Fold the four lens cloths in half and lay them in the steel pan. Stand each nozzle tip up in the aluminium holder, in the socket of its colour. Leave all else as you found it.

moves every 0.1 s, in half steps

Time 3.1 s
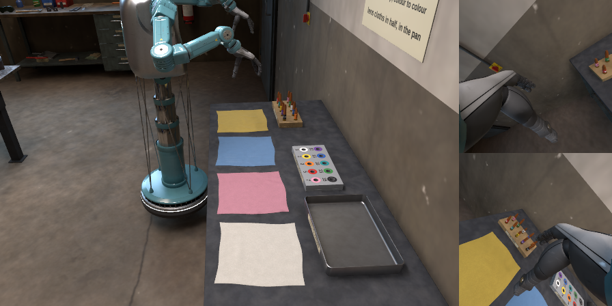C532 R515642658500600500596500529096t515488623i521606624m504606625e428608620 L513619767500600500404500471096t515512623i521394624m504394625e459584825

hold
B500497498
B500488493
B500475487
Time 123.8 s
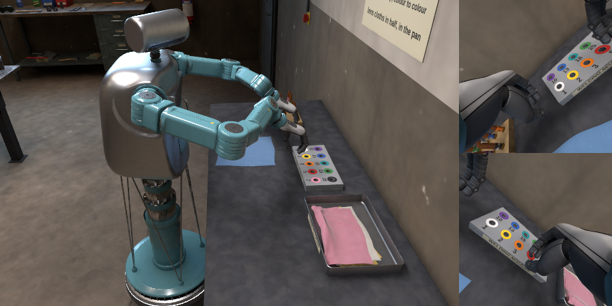C532 R558681551507600500600493502016t515531624i521563626m504562626e498631484 L557681599507600500400507498022t515472625i521435625m504435626e495638664

R478504509t500496501i500504500m500505500 L478504509t500503500i500496500m500495500
R456508519499502502500t500490501i500510500m500510500 L457508522500502500500t500509500i500490500m500490500
R444508525t500485500i500515500m500514500 L446510526499502502500t500514500i500486500m500485500
R442510526501502503500t500486500i500514500m500514500 L443510526
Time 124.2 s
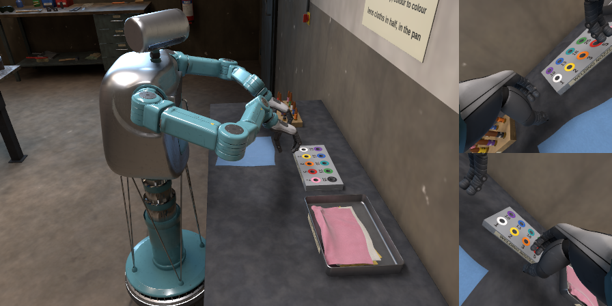C532 R549682555506600500600494501039t515520625i521574626m504574626e498633485 L549682603506600500400506498044t515482625i521423625m504423626e492639670

R439512527 L441510527501502503500i500494500
R438512528499502502500e504508515 L438512528501504503500
R435512529499502502500e506508520 L437512530
R433512530501502503500e507512523 L435512531501502503500
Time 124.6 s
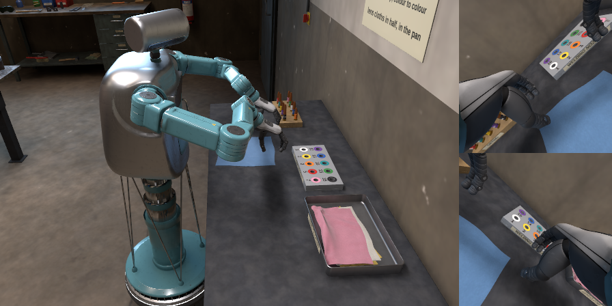C532 R535685562505600500600495500051t515514625i521580626m504580626e499635488 L535685610506600500400506500052t515486625i521420625m504419626e485641679

R431512529501504503500 L433512530500502504500e466498544
R431512529 L435512531e463496542
R434518527498502504500 L437518530501502503500e462500538
R440526525 L442524526501502503500
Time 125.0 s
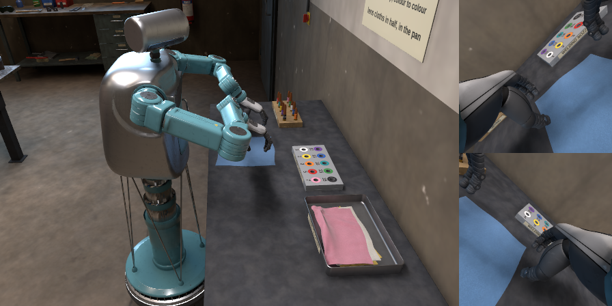C532 R521688568504600500600496498052t515514625i521580626m504580626e500639494 L521688617504600500400504502052t515486625i521420625m504419626e478641688

R445532523500500504500 L448532522500502504500
R450534521500500504500 L453536520500500504500
R454536518500500504500 L456536519500500504500
R459532516500500504500 L461532517500500504500
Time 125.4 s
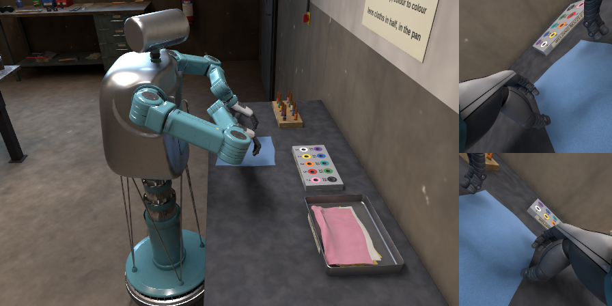C532 R510696572501600500600499498052t515514625i521580626m504580626e499646500 L511696621501600500400501502052t515486625i521420625m504419626e470643693

R475520510 L477520511
L492508503
hold
hold
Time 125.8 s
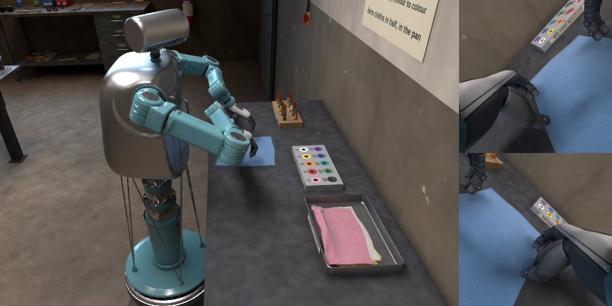C532 R508697573500600500600500498052t515514625i521580626m504580626e499648502 L509697622500600500400500502052t515486625i521420625m504419626e468644694

R498508499 L500506500
R498514499 L500514500
R498520499 L498520499
R500520500 L498520499
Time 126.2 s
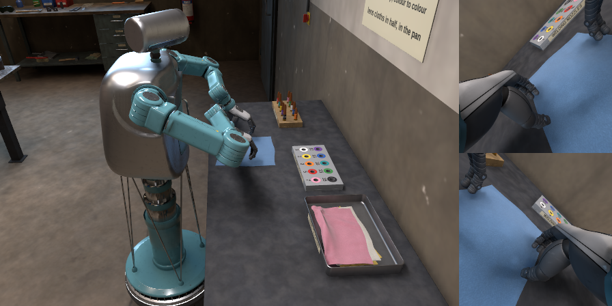C532 R508701573500600500600500498052t515514625i521580626m504580626e498650502 L509700622500600500400500502052t515486625i521420625m504419626e468645694

R500520500 L498522499
R498522499e498502499 L498522499
R499522497 L500520500
R500516500 L500516500499500502500
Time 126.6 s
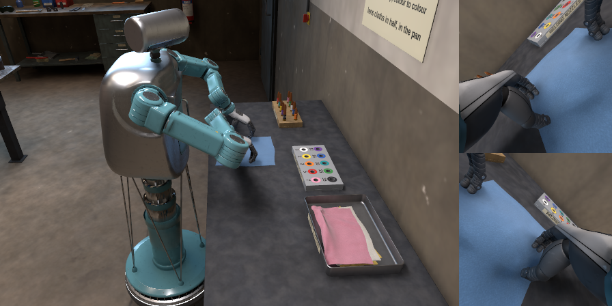C532 R508705573500600500600500498052t515514625i521580626m504580626e497651502 L509705622500600500400500502052t515486625i521420625m504419626e467647693

R498510499 L500510500
hold
L498504499
Lm501500500
Rt500504500i500497500m500497500 Lt500495500i500503500m501503500
Rt500507500i500494500m500495500 Lt500493500i500505500m500505500
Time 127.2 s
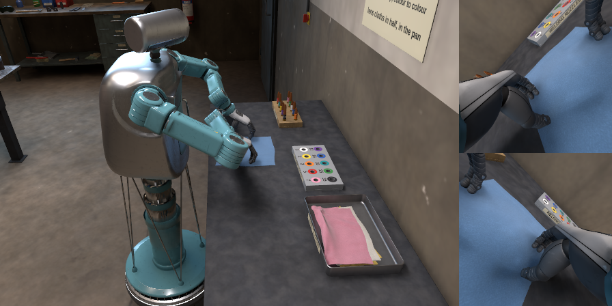C532 R508705573500600500600500498051t515514625i521580626m504581625e497651501 L509705622500600500400500502051t515486625i521420625m504420625e467648693

Lt500494500
Ri500494500m500495500 Lt500495499i500505500m500505500
Rt500506500i500493500m500495500 Lt500495499i500505500m500505500
Ri500493500m500495500 Lt500495500i500505500m500505500
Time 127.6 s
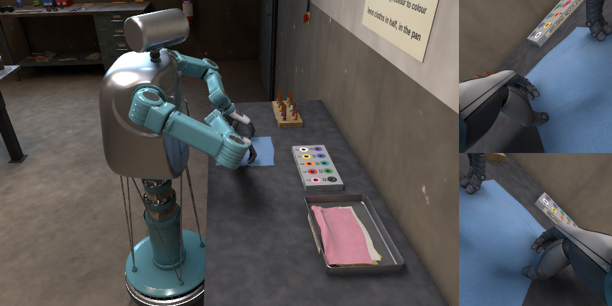C532 R508705573500600500600500498042t515518625i521574626m504576626e497651501 L509705622500600500400500502041t515480624i521426626m504422625e467648693

Rt500506499i500492499m500494499 Li500505500m500505500
Rt500507499i500491499m500494500 Lt500497500i500506500m501500500
Rt500507499i500492499m500495500 Lt500495500i500506500
Ri500494500m500495500 Li500506500
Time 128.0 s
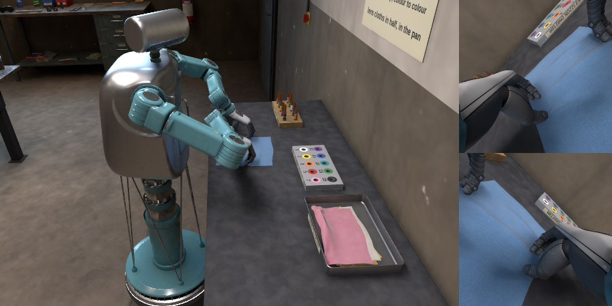C532 R508705573500600500600500498030t515523625i521565625m504570626e497651501 L509705622500600500400500502034t515476625i521432626m504422625e467648693

Rt500505500i500495500m500494500 Lt500495500i500506500
Rt500504500i500495500 Lt500495500i500507500
Rt500504500i500494500m500499500 Lt500495500i500503499
Rt500505500i500494500 Lt500496500m499500500
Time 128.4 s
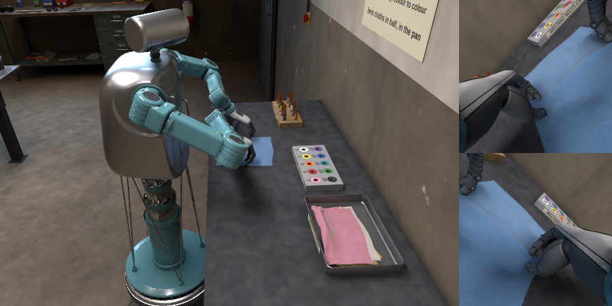C532 R508705573501600500600499498021t515528624i521560626m504567626e497651501 L509705622500600500400500502027t515470625i521434627m505423625e467648693

Rt500505500i500494500 Lt500496500
Rt500505500i500492499 Lt500495500
Rt500505500i500497499 Lt500495500
Rt500505500 Lt500494500i500501500
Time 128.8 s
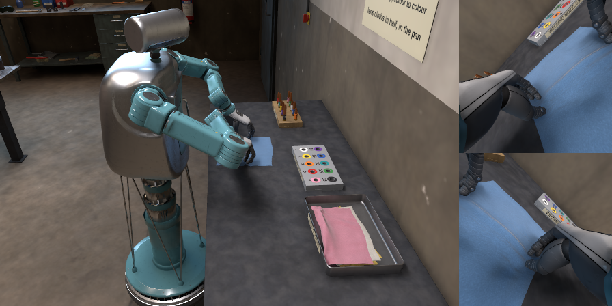C532 R508705573501600500600499497013t515534625i522556626m504567626e497651501 L509705621500600500400500502024t515467625i521435625m504421625e467648693

Rt500505500 Lt500494499m500501500
Rt500506499 Lt500493499
Rt500506499 Lt500493499
Rt500504499i499498499m500499499 Lt500494500
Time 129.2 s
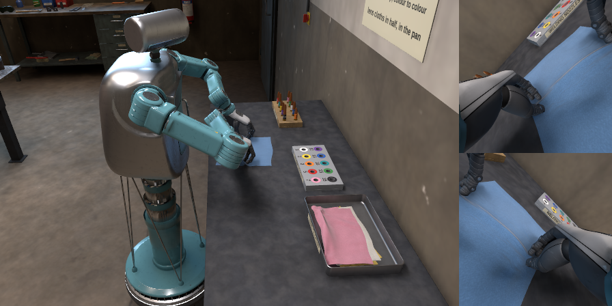C532 R508705573500600500600500498011t515537625i522557626m504568626e497651501 L509705621500600500400500502018t515461625i521435625m504422625e467648693

Rt501505498i499495498m500497499 Lt500495500
Rt501508497i499493498m500496499 Lt500493499
Rt501511496i499492497m500496499
Lt500496498i500502499
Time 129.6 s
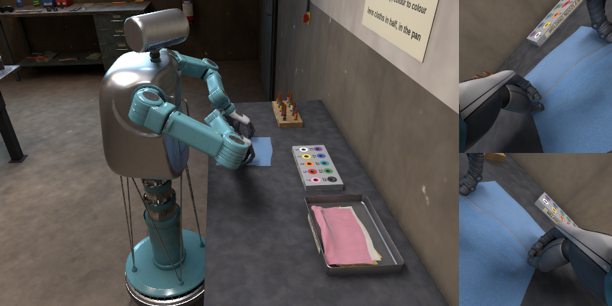C532 R508705573500600500600500498003t515541623i521554625m504564625e497651501 L509705621500600500400500502014t515457625i521435626m504422625e467648693

Ri500494498 Lt501494498i500505499m500503500
Lt501492496i500507498m500504499
hold
hold
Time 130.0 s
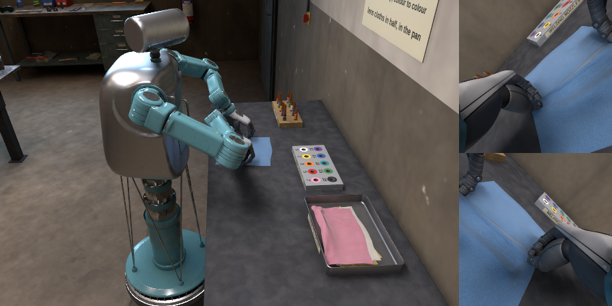C532 R508705573500600500600500498002t515542623i521554625m504563624e497651501 L509705621500600500400500502006t516453623i521439624m504425624e467648693

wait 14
R500500500 L500498500
R500496500 L500494500
R498492499 L500492500
R500490500 L500490500
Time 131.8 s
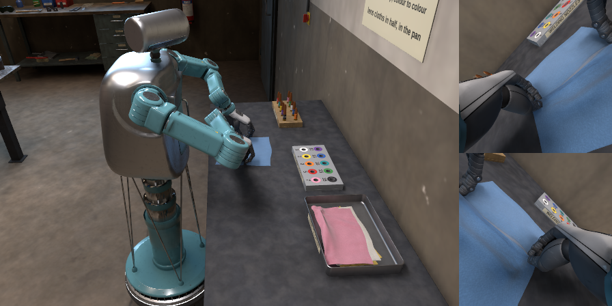C532 R508704573500600500600500498001t515543623i521554625m504563624e497651501 L509705621499600500400499502005t516452622i521439624m504426624e467647693

R500490500t501506498 L500490500
R500490500 L500490500
R500490500 L500490500
R500490500 L500488500
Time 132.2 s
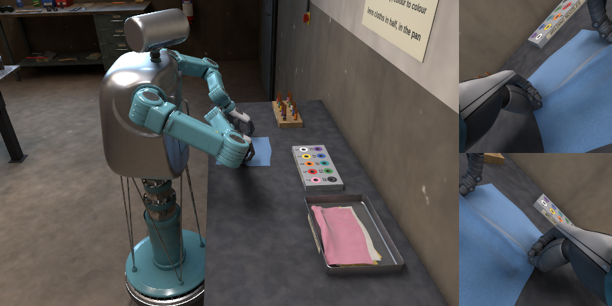C532 R508702573500600500600500498001t515543623i521554625m504563624e497650501 L509702621499600500400499502005t516452622i521439624m504426624e467647694

R500490500 L500488500
R500488500 L500490500
R500490500 L500490500
R500490500 L502490501e505490503
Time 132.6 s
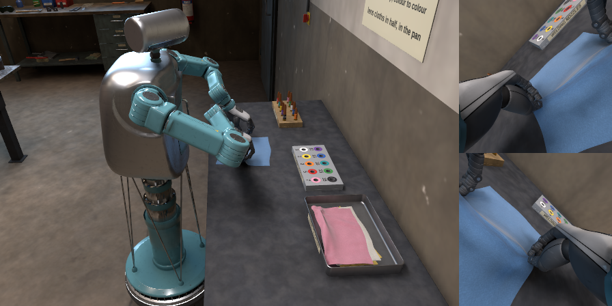C532 R508700573500600500600500498001t515543623i521554625m504563624e498649501 L508700621499600500400499502005t516452622i521439624m504426624e467646694

R500492500 L502492501e505490503
R502492501 L500494500
hold
L500498500
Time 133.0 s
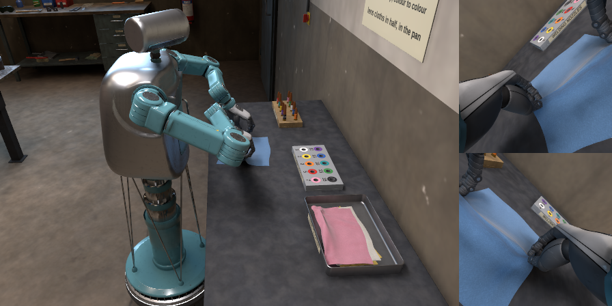C532 R508698573500600500600500498001t515543623i521554625m504563624e498649501 L509699621499600500400499502005t516452622i521439624m504426624e468644694

hold
hold
hold
hold
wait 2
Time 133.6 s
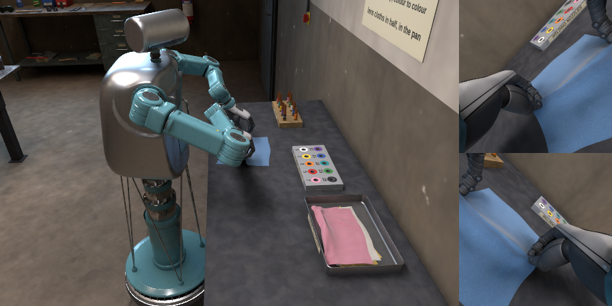C532 R508699573500600500600500498000t515543623i521554625m504563624e498649501 L509698621499600500400499502005t516452622i521439624m504426624e468644694

hold
hold
hold
hold
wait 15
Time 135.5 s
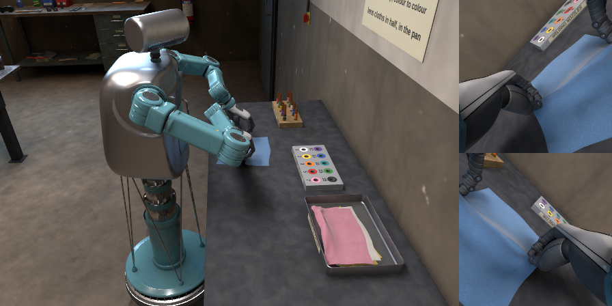C532 R508699573500600500600500498000t515544622i521554625m504563624e498649501 L509699621499600500400499502005t516452622i521439624m504426624e468644694

hold
hold
hold
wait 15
Rt501495502i500500501m500500501
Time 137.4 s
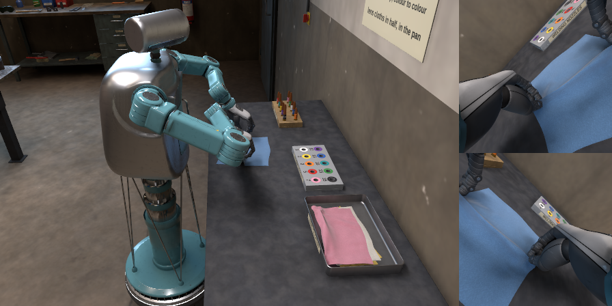C532 R508699573500600500600500498000t514545622i521553625m504563624e498649501 L509699621499600500400499502005t516452622i521439624m504426624e468644694

Rt501498502i500498500m500497501
Ri500497500
R500496500m500496500 L500496500
R504482500499500497500m500495500 L504482500499500497500
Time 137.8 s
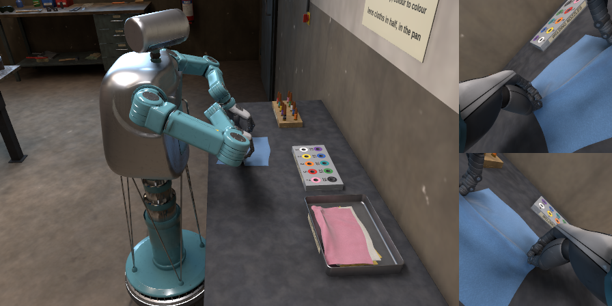C532 R508698573500600500600500498000t514542624i522552626m504559625e498649501 L509698621500600500400500502005t516452622i521439624m504426624e468644694

R509474500 L506474501500500496500
R506482501m500495500 L504484502
Rm500495500
Rm500495500
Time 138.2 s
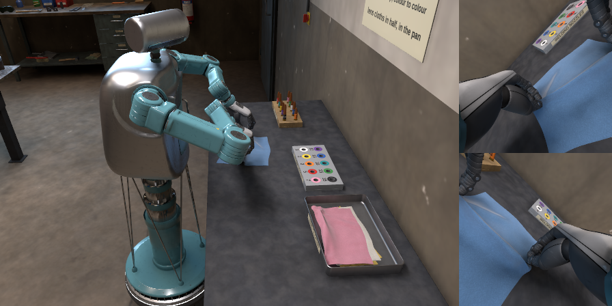C532 R509695573501600500600499498000t514542624i522552626m504553625e499647502 L510695622501600500400501502005t516452622i521439624m504426624e468643694

Rt501502499i499497499m500500499
Rt501504499
R499504502500502500500t501497500i500503500m500507500
R496508503t501485501i500513501m500514501
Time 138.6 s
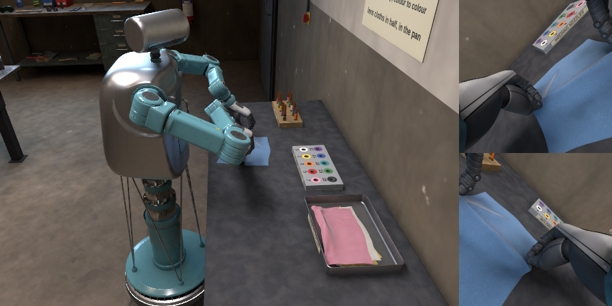C532 R509695573501600500600499497000t514541624i521553626m504557625e499647502 L510695622501600500400501502005t516452622i521439624m504426624e468643694

R496512505499502502500t501476501i501525501m500517501
R497512505501504503500t501479500i500518500m500514500
R498510504i500513499m500511500
R496510503500502500500
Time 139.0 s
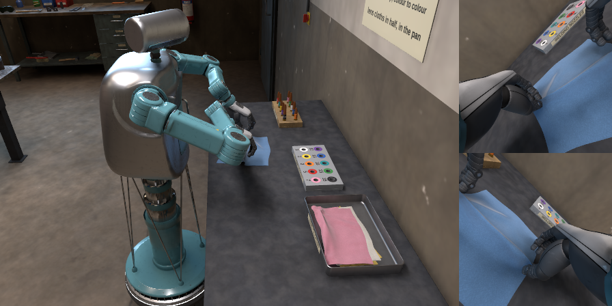C532 R508697574500600500600500495041t515519624i521575626m504574625e498649503 L510695622501600500400501502005t516452622i521439624m504426624e468643694

Rt500498500
R499502502
hold
hold
R500510500
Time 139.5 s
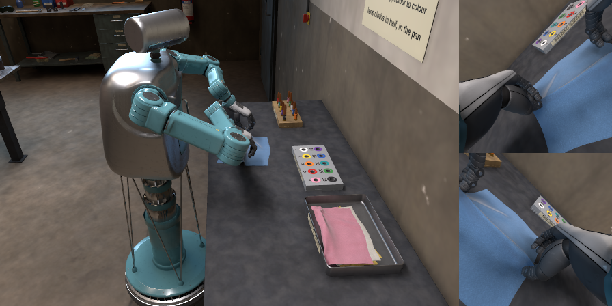C532 R508698574500600500600500495044t515517625i521576626m504576625e498650504 L510695622501600500400501502005t516452622i521439624m504426624e468643694

R500518500
R500522500
R500522500
R500524500
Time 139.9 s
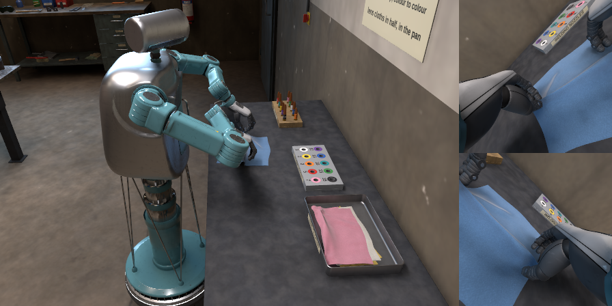C532 R508702574500600500600500495044t515517625i521576626m504576625e497652504 L510695622501600500400501502005t516452622i521439624m504426624e468643694

R501522498
R501514498
hold
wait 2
Rt500504500i500497500m500497500
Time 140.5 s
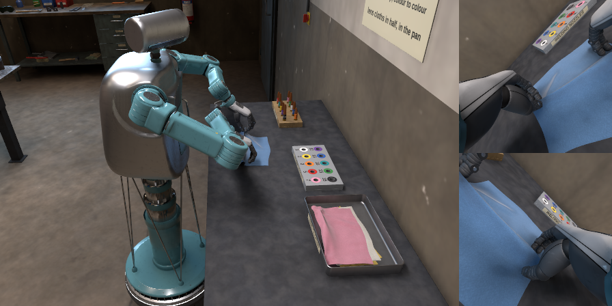C532 R508705574500600500600500495044t515517625i521576626m504576625e497653503 L510695622501600500400501502005t516452622i521439624m504426624e468643694

Rt500506500i500494500m500495500
Rt500506500
Rt500506500i500494500m500495500
Rt500505500i500494500m500495500
